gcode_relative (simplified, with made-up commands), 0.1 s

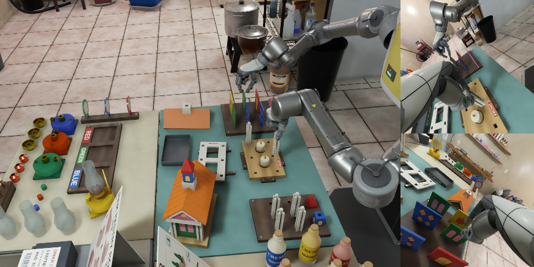R 602 -329 127, 12 -1 -99, 99 0 12, 3, tips 16 37 134, 17 65 136, 6 47 81, -11 44 72. L 536 15 149, 0 0 -100, 0 100 0, 5, tips 16 -34 134, 17 -63 135, 7 -49 68, -11 -47 60. Base. Camera 843 1014 1008, -2 -77 -64, -100 6 -5

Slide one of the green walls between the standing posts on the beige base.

T1 G91 G1 X0.0 Y0.0 Z0.0 A0.0 B0.0 C0.0 S3.7
T2 G91 G1 X0.4 Y-21.9 Z-0.2 A0.0 B0.3 C0.0 S0.0
